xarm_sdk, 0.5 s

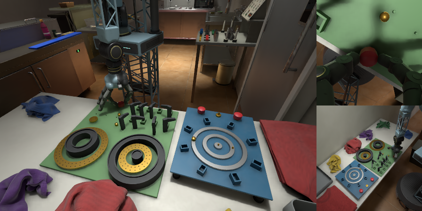R 384 220 47, 1 -2 -100, 75 -66 2, 31, tips 0 -29 176, 30 108 170, 0 25 178, -30 111 168. Camera 889 744 533, -70 -39 -60, -47 88 -3
arm.set_servo_cartesian([384.0, 220.0, 47.4, 178.6, 0.3, 48.3])
arm.set_gripper_position(171)
arm.move_thumb(0.0, -29.1, 175.7)
arm.move_index(30.3, 107.9, 169.8)
arm.move_middle(0.0, 24.7, 178.4)
arm.move_ring(-30.3, 111.0, 168.0)

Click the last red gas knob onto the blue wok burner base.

arm.set_servo_cartesian([373.9, 267.0, 103.8, 178.4, 0.3, 45.5])
arm.set_gripper_position(88)
arm.move_thumb(0.0, -21.0, 173.7)
arm.move_index(30.3, 97.9, 174.7)
arm.move_middle(0.0, 12.3, 174.9)
arm.move_ring(-30.3, 100.6, 174.0)
